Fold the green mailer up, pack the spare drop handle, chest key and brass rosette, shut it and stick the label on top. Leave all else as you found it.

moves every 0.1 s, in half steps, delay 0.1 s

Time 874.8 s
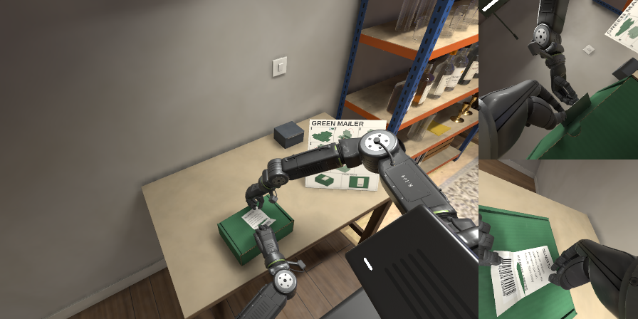C543 R497695391513599496405514527005t513530605i518548606m503548605r489548603l477550592e582618375 L501696368474556579517583446000t513465603i514457604m506462553r492463547l481465543e463690266

R496522494
R500516496 L500498500
hold
hold
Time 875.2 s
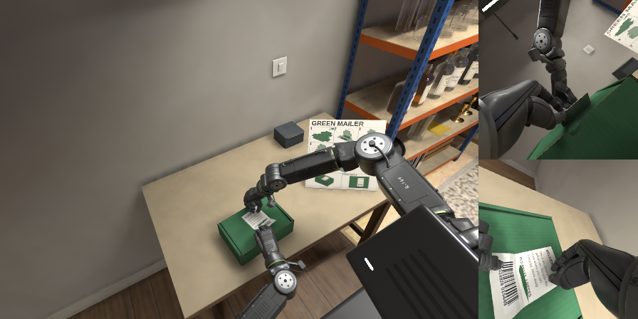C543 R496699390513599496405514527005t513530605i518547605m503548605r489548603l477550592e580620375 L501696368474556579517583446000t513465603i514457604m506462553r492463547l481465543e463690266

hold
hold
R501500498 Lt501492497
R501494496
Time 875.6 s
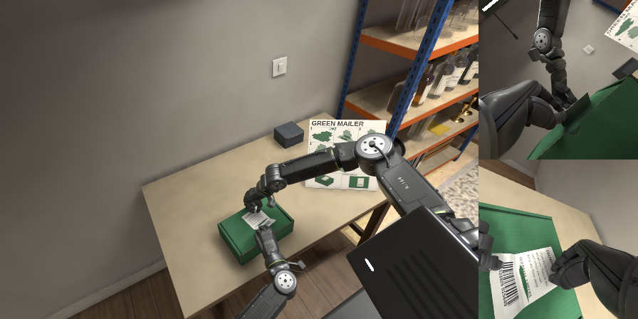C543 R496699390513599496405513527005t513530605i517547605m503548605r489548603l477550592e579620375 L501696368474556579517583446000t513465603i514457604m506462553r492463547l481465543e463690266

R504486491i500502500
R523486473
R542492458
R538504461i500499500e529492503
